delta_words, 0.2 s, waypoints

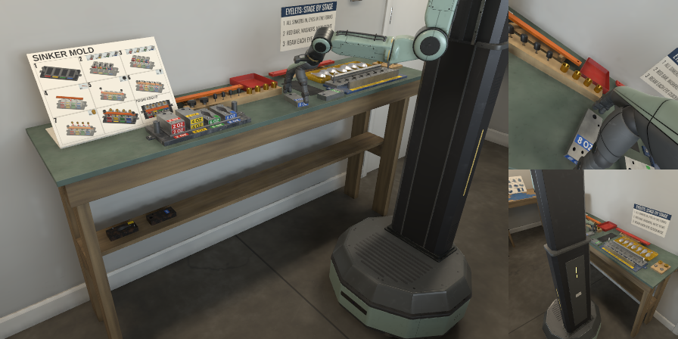R 164 525 1537, 0 100 1, -45 -1 89, 115, tips 19 -13 147, 31 124 150, 8 125 150, -13 48 80. Base. Camera 1420, 0 49 87, 100 1 0

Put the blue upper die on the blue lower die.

R down 16 tipaway 0t500499500i500501500m500500500r500500500 B499500500
